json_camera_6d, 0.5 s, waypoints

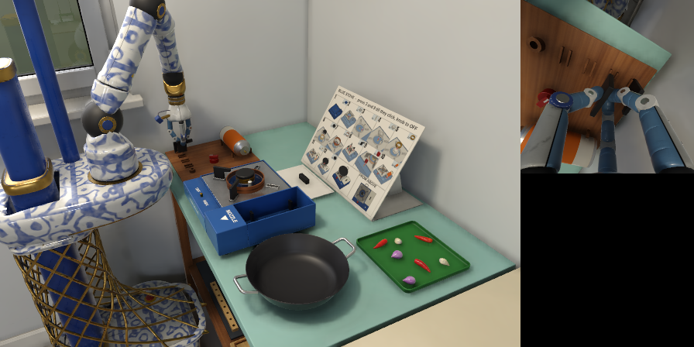R -293 -123 1575, 3 87 49, -35 -45 82, 4, tips 0 -14 146, 6 5 145, -6 5 145. Base. Camera 738, -5 -87 -50
{"arm": {"position": [-0.293, -0.123, 1.575], "rotation": [-0.935, 0.198, -0.293, -0.353, -0.448, 0.822], "gripper": 0.004, "thumb": [0.000, -0.014, 0.146], "index": [0.006, 0.005, 0.145], "middle": [-0.006, 0.005, 0.145]}, "base": [0.000, 0.000, 0.000]}

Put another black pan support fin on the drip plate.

{"arm": {"position": [-0.216, -0.137, 1.498], "rotation": [-0.952, -0.202, 0.228, 0.296, -0.431, 0.852], "gripper": 0.000, "thumb": [0.000, -0.001, 0.139], "index": [-0.003, -0.005, 0.137], "middle": [0.003, -0.005, 0.138]}, "base": [0.000, 0.000, 0.000]}
